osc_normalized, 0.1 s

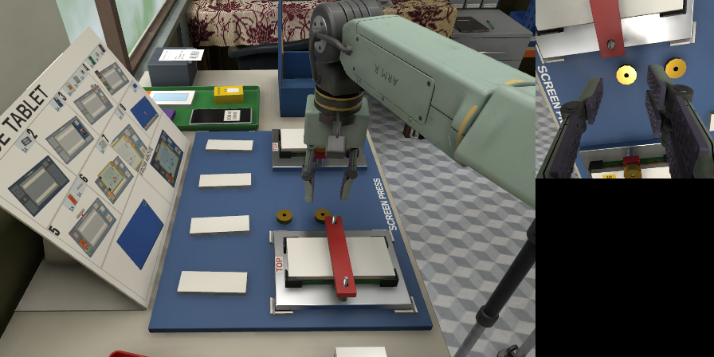R 574 -197 920, 0 0 -100, 92 -40 0, 42. Camera 792 234 1333, -20 -74 -64, -96 27 -1

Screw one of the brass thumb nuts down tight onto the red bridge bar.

[-0.001, -0.013, -0.056, 0.002, 0.001, -0.021, 0.29]
